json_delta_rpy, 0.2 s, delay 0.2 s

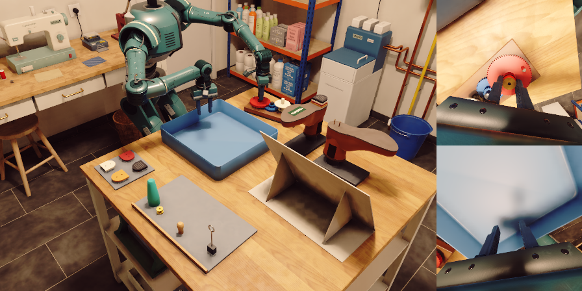R 369 -268 109, 0 0 -100, -79 -61 0, 41. L 574 -5 81, 0 0 -100, -36 93 0, 26. Base. Camera 866 -1619 985, -24 76 -60, 95 30 0

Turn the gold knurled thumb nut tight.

{"left": {"position": {"x": 0.1, "y": 0.0, "z": 0.0}, "rotation": {"roll": -0.3, "pitch": 0.4, "yaw": -22.6}, "grip": 0.00}}
